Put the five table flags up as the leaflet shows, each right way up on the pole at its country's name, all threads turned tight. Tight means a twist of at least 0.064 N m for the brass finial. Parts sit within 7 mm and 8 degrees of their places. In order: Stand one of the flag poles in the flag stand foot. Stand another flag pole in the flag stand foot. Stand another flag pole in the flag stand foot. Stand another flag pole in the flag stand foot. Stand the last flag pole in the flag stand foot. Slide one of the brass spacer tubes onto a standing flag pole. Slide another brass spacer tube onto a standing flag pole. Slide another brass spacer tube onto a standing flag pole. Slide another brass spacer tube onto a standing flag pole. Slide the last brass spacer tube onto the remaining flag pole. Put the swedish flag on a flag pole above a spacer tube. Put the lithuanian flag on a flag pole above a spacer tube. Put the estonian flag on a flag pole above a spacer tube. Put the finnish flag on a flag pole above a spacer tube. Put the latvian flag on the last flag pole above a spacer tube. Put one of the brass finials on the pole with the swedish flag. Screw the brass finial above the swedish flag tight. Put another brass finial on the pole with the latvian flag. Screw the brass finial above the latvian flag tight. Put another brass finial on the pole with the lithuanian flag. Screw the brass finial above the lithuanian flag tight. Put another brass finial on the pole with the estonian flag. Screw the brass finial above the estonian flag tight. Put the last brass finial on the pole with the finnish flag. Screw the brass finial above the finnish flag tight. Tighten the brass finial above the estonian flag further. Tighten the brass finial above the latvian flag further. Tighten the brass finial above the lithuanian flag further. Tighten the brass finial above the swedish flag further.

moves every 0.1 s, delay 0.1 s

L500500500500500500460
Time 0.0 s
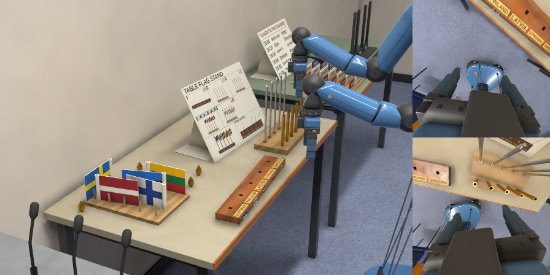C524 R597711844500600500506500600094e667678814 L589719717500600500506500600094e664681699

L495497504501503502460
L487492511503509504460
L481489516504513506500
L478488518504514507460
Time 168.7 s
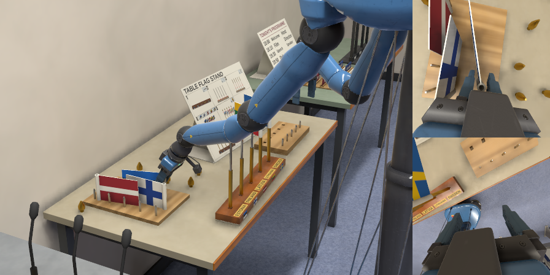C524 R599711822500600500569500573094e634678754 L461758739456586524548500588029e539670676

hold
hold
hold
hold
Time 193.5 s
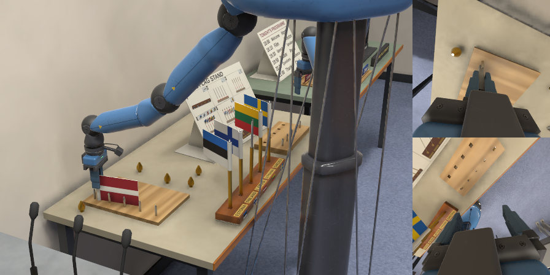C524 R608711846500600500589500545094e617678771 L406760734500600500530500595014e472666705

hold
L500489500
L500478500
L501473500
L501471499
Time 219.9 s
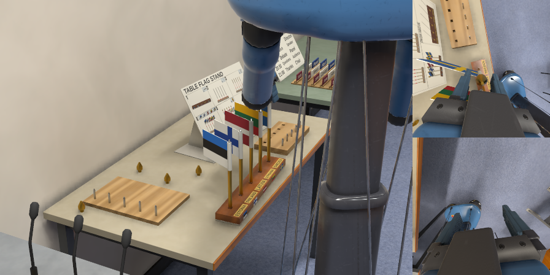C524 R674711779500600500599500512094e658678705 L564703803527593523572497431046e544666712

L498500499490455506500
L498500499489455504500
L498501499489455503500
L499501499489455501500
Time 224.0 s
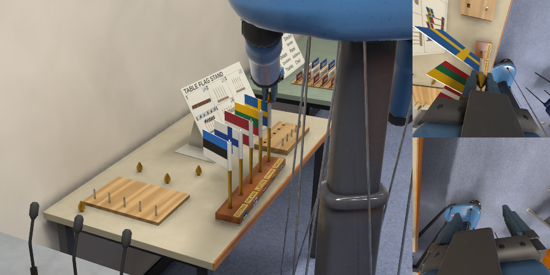C524 R675711779500600500599500512094e658678705 L564704801502600498583497445023e551652724

L499500500501555499500
L500500500501555499500
L500500500501555499500
L500500500501555499500
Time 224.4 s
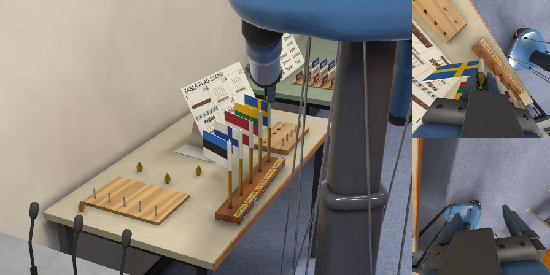C524 R675711779500600500599500512094e658678705 L564704801502600497515497401023e551652724

L500500500501555499500
L500500500501555499500
L500500499501555499500
L499500499501556499500
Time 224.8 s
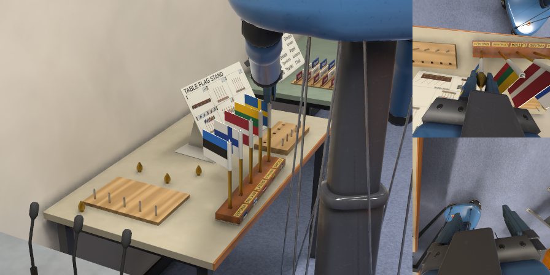C524 R675711779500600500599500512094e658678705 L564704802501600497436499423023e552652724

L499500500501556498500
L499500500501542499500
L500500500501520500500
hold
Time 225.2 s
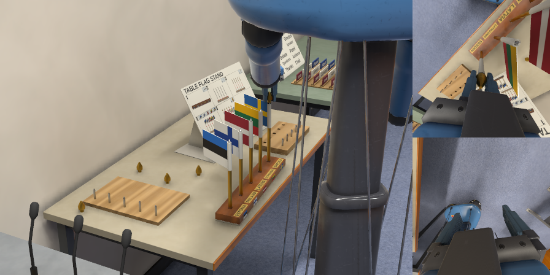C524 R675711779500600500599500512094e658678705 L563704801502600498401501489023e551652724

hold
L500500500500500500522
hold
hold
hold
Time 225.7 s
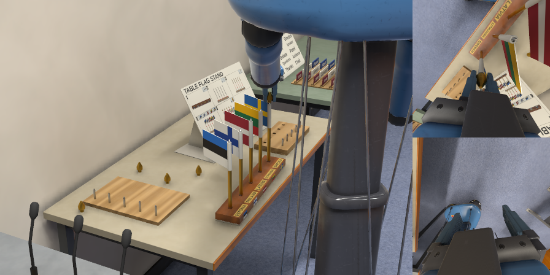C524 R675711779500600500599500512094e658678705 L564704801502600498400501494024e551652724

hold
hold
L500499500500496500500
L500499500500476501500
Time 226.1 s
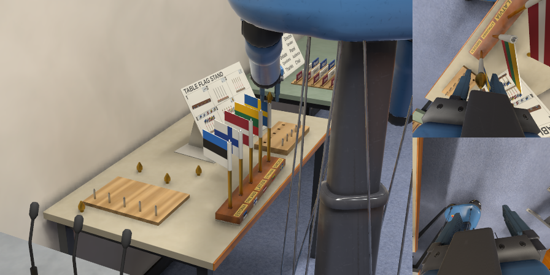C524 R675711779500600500599500512094e658678705 L564705801502600498400501493045e551652724

L500500500499456501500
L500500500499447501500
L500499500499445501500
L500499499499445501500
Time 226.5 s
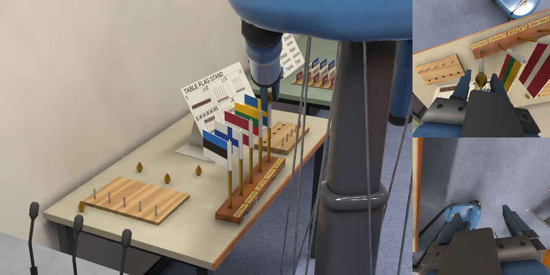C524 R675711779500600500599500512094e658678705 L564704802502600498425500434045e551652724

L500500499499445502500
L500500500499445502500
L500500500499445501500
L500500500499445501500
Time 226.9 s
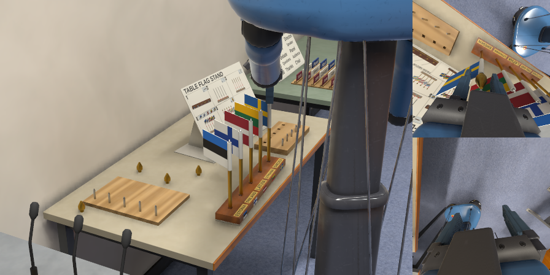C524 R675711779500600500599500512094e658678705 L564704802501600497499497400045e552652724

L500500500499445502500
L500499500499445502500
L500499499500445501500
L500499499500445501500
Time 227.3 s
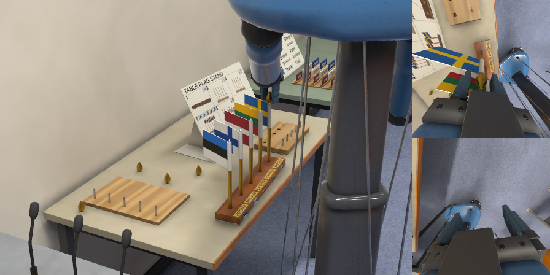C524 R675711779500600500599500512094e658678705 L564704802501600497574497433045e552652724

L499500500499445501500
L499500500499445501500
L500500500499444501500
L500500500499445501500
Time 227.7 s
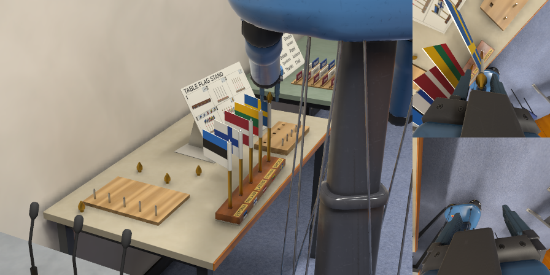C524 R675711779500600500599500512094e658678705 L563705802502600498599499511045e551652724

L500499500499445501500
L500499499499445501500
L500499499499445502500
L500500500499445502500
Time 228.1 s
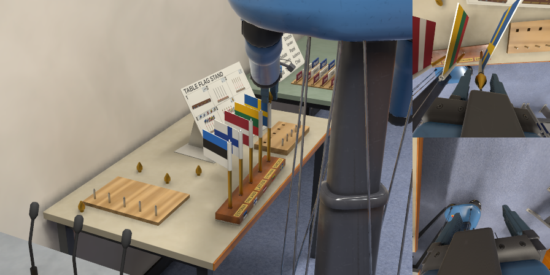C524 R675711779500600500599500512094e658678705 L563704802502600498559501581045e551652724

L500500500499445501500
L500500500499445501500
L500500500499445501500
L500499500500445502500
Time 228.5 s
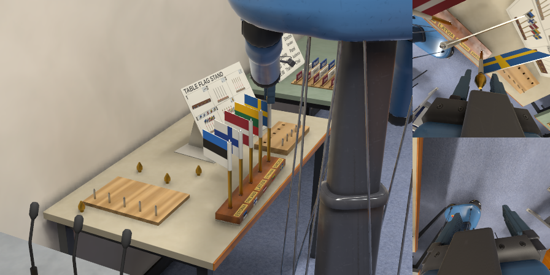C524 R675711779500600500599500512094e658678705 L564705802502600497479503598045e551652724

L500499499500448502460
L500500499500468501460
L500500500500489500460
hold
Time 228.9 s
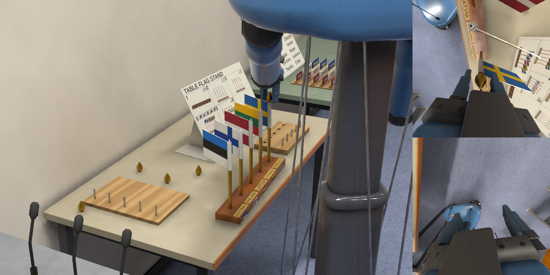C524 R675711779500600500599500512094e658678705 L564705802501600498427502569040e552652724

L500499500500500500467
hold
L500500500500504500500
L500500499500523499500
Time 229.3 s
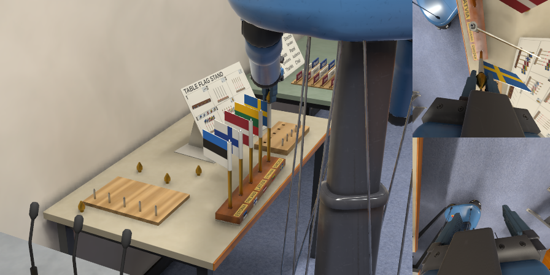C524 R675711779500600500599500512094e658678705 L564705802501600498428503569024e552652724

L500500499501544499500
L500500499501554499500
L500500500500555499500
L500500500500555499500
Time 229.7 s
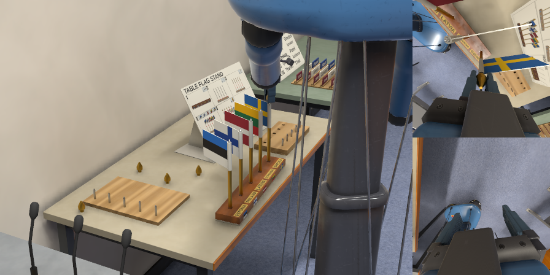C524 R675711779500600500599500512094e658678705 L564705802502600498485502599024e552653724

L499500500500555499500
L499500499501555499500
L499500499501555499500
L500500499500555499500
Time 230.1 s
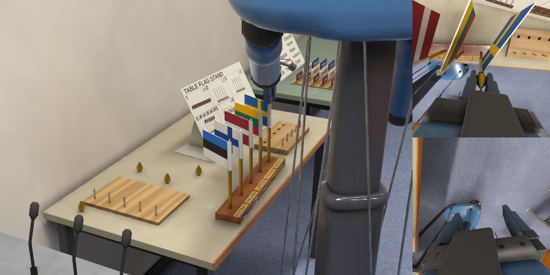C524 R675711779500600500599500512094e658678705 L564705802502600498563500578024e551652724

L500500500500555499500
L500500500501556499500
L500500500501556499500
L500500500501555499500
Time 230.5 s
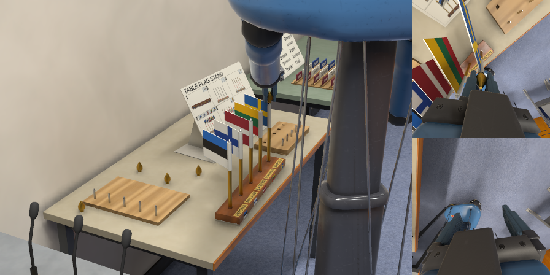C524 R675711779500600500599500512094e658678705 L564705802502600498600498504024e551652724

L499500500501555499500
L499500500501555499500
L500500500501555499500
L500500500501555499500
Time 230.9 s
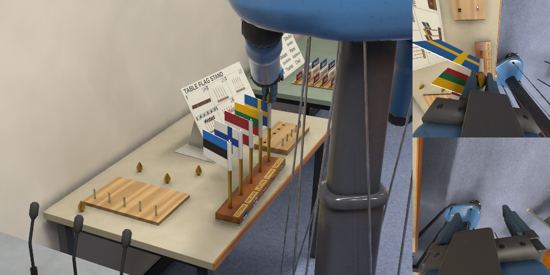C524 R675711779500600500599500512094e658678705 L564705802502600497570496429024e551652724

L500500500502555499500
L500500499502555499500
L500500500501555499500
L500500500501555499500
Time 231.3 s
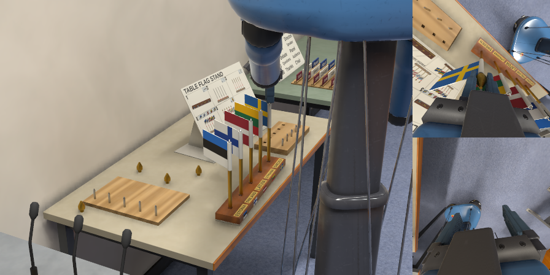C524 R675711779500600500599500512094e658678705 L564705801502600497494497400024e551652724

L499500500501555499500
L499500500501556499500
L500500500501555499500
L500500500501555499500
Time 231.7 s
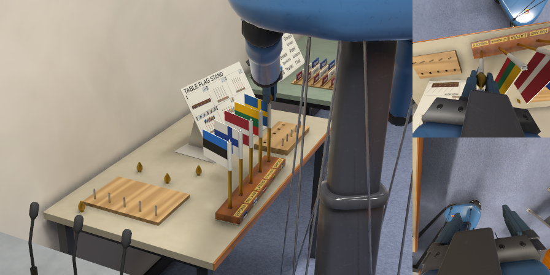C524 R675711779500600500599500512094e658678705 L564705802502600497421499438024e551652724

L500500500501552499500
L500500500501532499500
hold
L499500500500502500500
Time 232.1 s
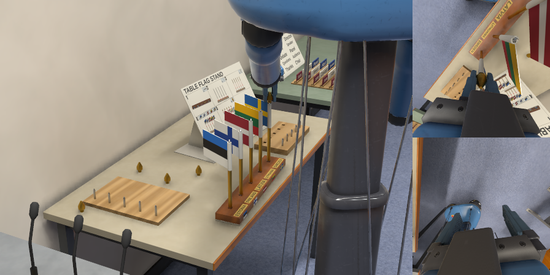C524 R675711779500600500599500512094e658678705 L564705802501600497400501493024e552652724

hold
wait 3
L500500499
hold
hold
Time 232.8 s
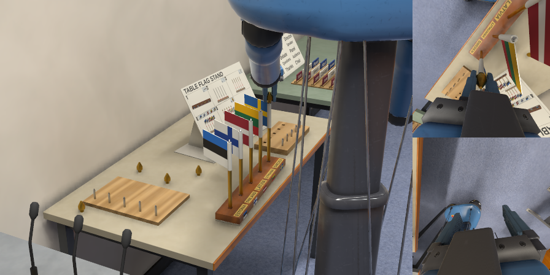C524 R675711779500600500599500512094e658678705 L564705802502600497400501494024e551652724

L500500499500500500522
hold
hold
hold
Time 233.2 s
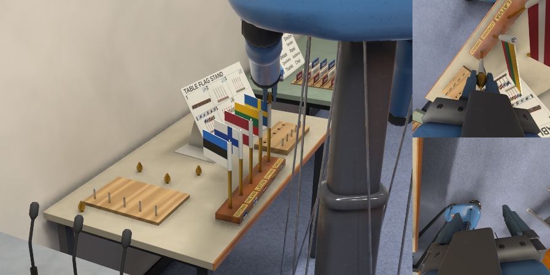C524 R675711779500600500599500512094e658678705 L564705801502600498400501494024e551652724

hold
hold
L500499500500496500500
L500499500500476501500
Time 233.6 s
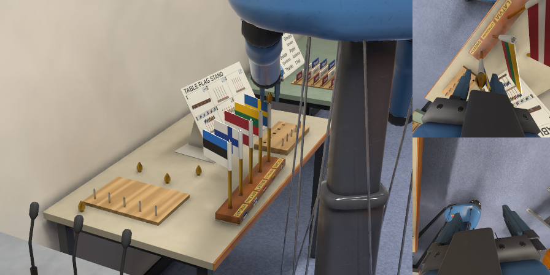C524 R675711779500600500599500512094e658678705 L564705801502600497400501493046e551652724

L499499500500456501500
L500500500499447501500
L500500499499445501500
L500499500499445501500
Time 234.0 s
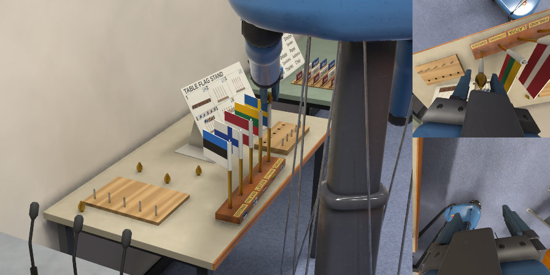C524 R675711779500600500599500512094e658678705 L563705801502600497425500433046e551652724

L500500500499445501500
L500500500499445502500
L500500499499445502500
L500499500499445501500
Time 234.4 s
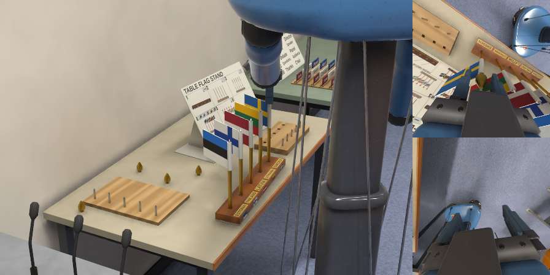C524 R675711779500600500599500512094e658678705 L563705801501600498500498400046e551652724

L500499500499445501500
L500500500499445501500
L500500499499445502500
L499500499499445502500
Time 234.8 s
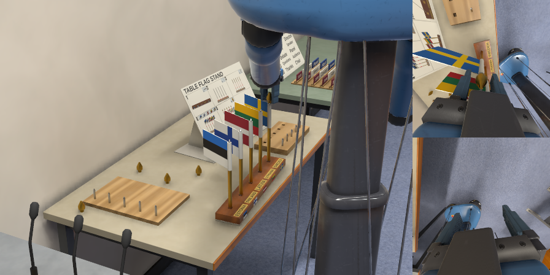C524 R675711779500600500599500512094e658678705 L564705801502600498574497433046e551652724

L500499500499445501500
L500499500499445501500
L500500500499445501500
L500500499500445501500
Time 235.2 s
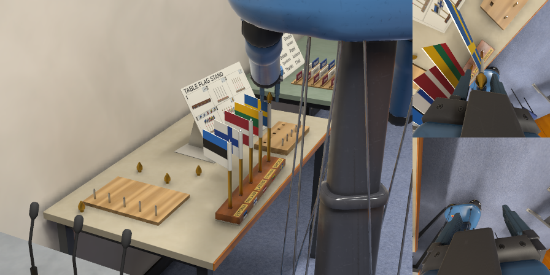C524 R675711779500600500599500512094e658678705 L563705801502600497599499510046e551652724

L500500499500445502500
L500499500499445502500
L500499500499444501500
L500500500499445501500
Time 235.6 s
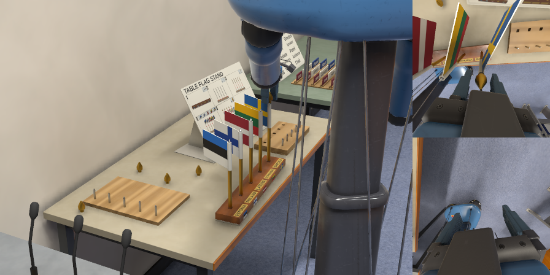C524 R675711779500600500599500512094e658678705 L563705801501600498559501581046e552653724

L500500500499445501500
L500499500499445501500
L500499499500445501500
L500500499500445502500
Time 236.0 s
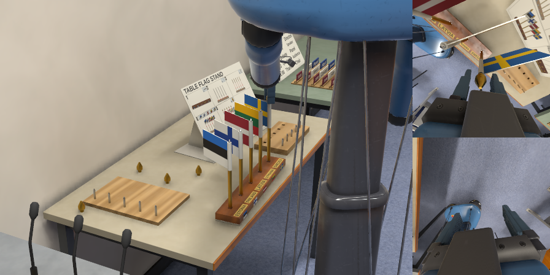C524 R675711779500600500599500512094e658678705 L563705801502600497479503598046e551652724

L500500500499448501460
L500499500499468501460
L500500500500489500460
L500500500
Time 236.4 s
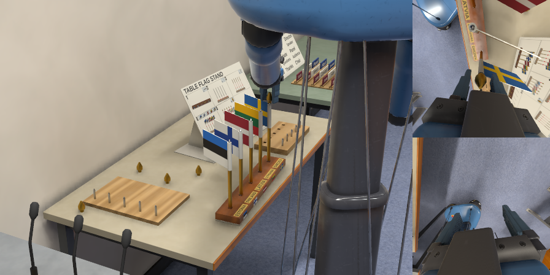C524 R675711779500600500599500512094e658678705 L564705801501600497427503569046e551652724

L499500500500500500500
L500500499500500500467
hold
hold
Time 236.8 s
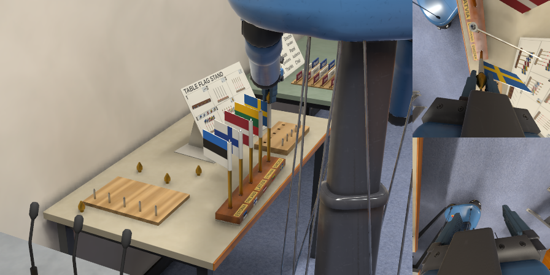C524 R675711779500600500599500512094e658678705 L563705801502600498427503568024e551653724

L500500500500504500500
L500500500500523500500
L500500500500544499500
L499500500501553499500
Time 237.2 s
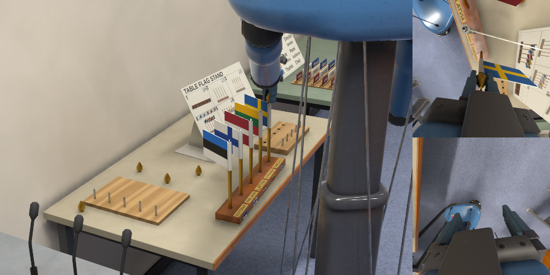C524 R675711779500600500599500512094e658678705 L564705801502600498446503584024e551653724

L499500499501555499500
L500500499500555499500
L500500500500555499500
L500500500501555499500
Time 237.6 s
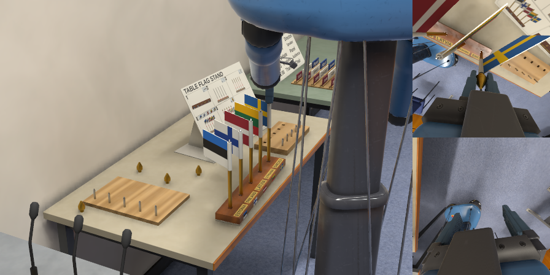C524 R675711779500600500599500512094e658678705 L564705801502600498526502597024e551653724

L499500499501556499500
L499500499501556499500
L500500500500555499500
L500500500500555499500
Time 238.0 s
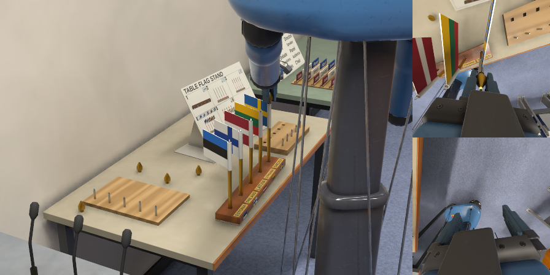C524 R675711779500600500599500512094e658678705 L563705801502600498589499545024e551653723

L500500500501555499500
L500500499501555499500
L500500499501555499500
L499500500501555499500
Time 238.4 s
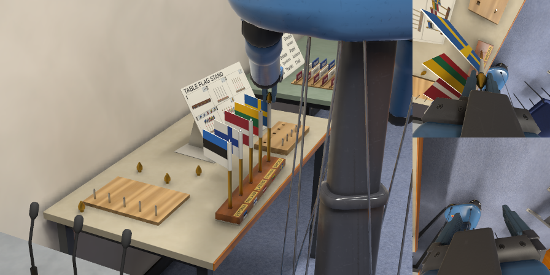C524 R675711779500600500599500512094e658678705 L564705801502600498593497464024e551653724

L499500500501555499500
L500500500501555499500
L500500500501556499500
L500500500501556499500
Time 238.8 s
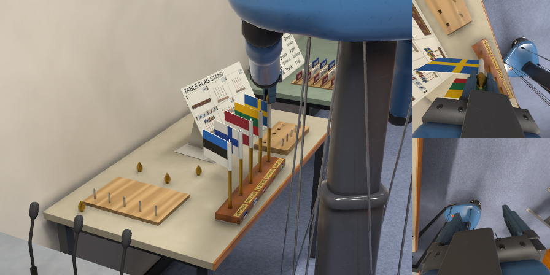C524 R675711779500600500599500512094e658678705 L563705801502600497535497406024e551653724

L500500500501555499500
L500500500501555499500
L500500499501555499500
L500500499501555499500
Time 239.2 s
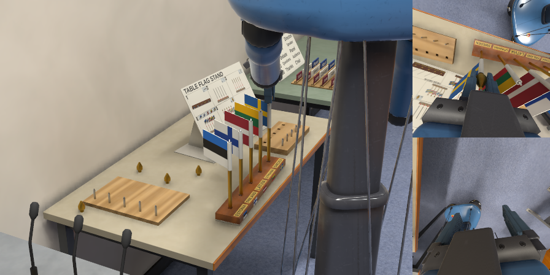C524 R675711779500600500599500512094e658678705 L564705801502600497453499412024e551652724

L499500500501555499500
L499500500501555499500
L500500500501551499500
L500500500501532499500
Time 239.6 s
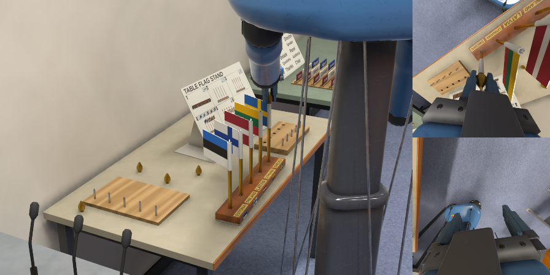C524 R675711779500600500599500512094e658678705 L563705801502600498403501475024e551652724

L500500500500511500500
L500500500500502500500
hold
hold
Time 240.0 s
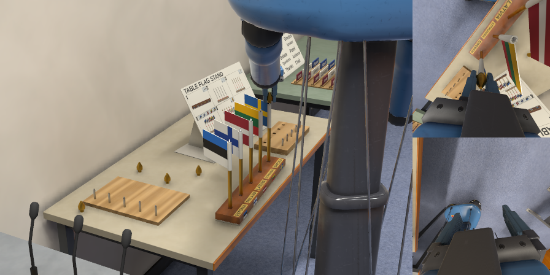C524 R675711779500600500599500512094e658678705 L564705801502600498400502494024e551652724

L499500499500500500522
hold
L500500500
hold
L500499500
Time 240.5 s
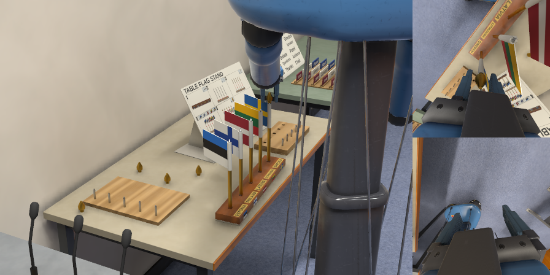C524 R675711779500600500599500512094e658678705 L563705801502600498400502494045e551653724

hold
L500497500
L500488500
L500477500
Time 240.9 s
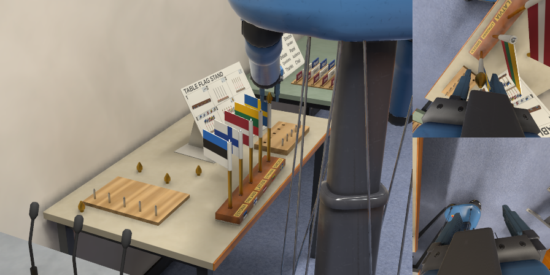C524 R675711779500600500599500512094e658678705 L563704801502600497400502494046e551652724

L500471499
L499471499500499500500
L491477498501494499500
L479485497502487498500
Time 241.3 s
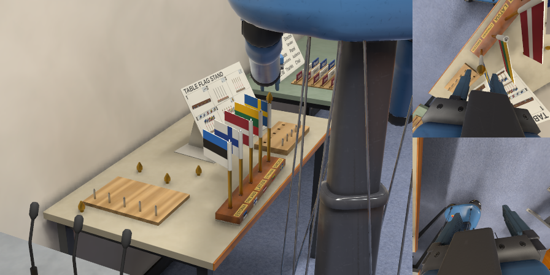C524 R675711779500600500599500512094e658678705 L563692801502600498400502492046e551651725

L465498494503478498500
L455508490504472498500
L452513486502470498500
L452514484501469498500
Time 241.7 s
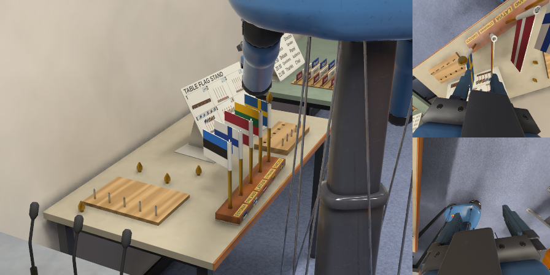C524 R675711779500600500599500512094e658678705 L547692798505600505409506458046e544657720

L453515482500469499500
L454515480499470500500
L454514479499470500500
L454514478498469500500
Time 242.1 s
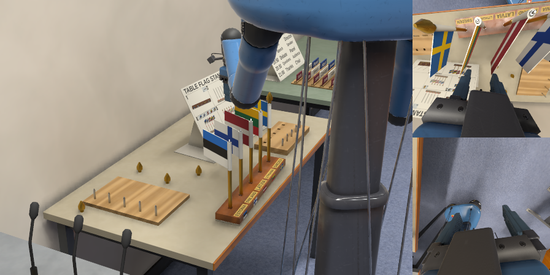C524 R675711779500600500599500512094e658678705 L526699790504600507439507421046e535665712

L455515476497470500500
L456516474497471500500
L458517472497471500500
L461518470496470500500
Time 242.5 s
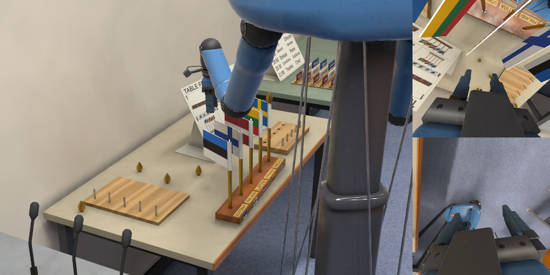C524 R675711779500600500599500512094e658678705 L506706779502600504481504402046e527670704

L463519468495470499500
L465519466495469499500
L465520465495469499500
L465519465495469500500
